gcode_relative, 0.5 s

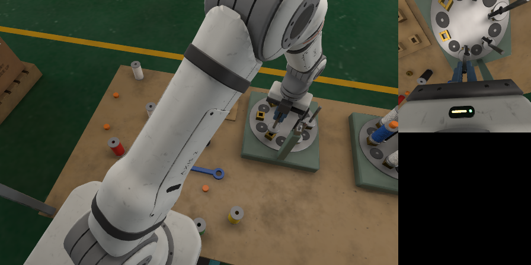R 564 -230 972, 0 0 -100, -13 -99 0, 9. Base. Camera 71 -148 1605, 47 19 -86, 36 -93 -1

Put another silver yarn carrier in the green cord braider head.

G91 G1 X-0.5 Y-0.9 Z-4.3 A-0.1 B0.0 C0.2 S0.1
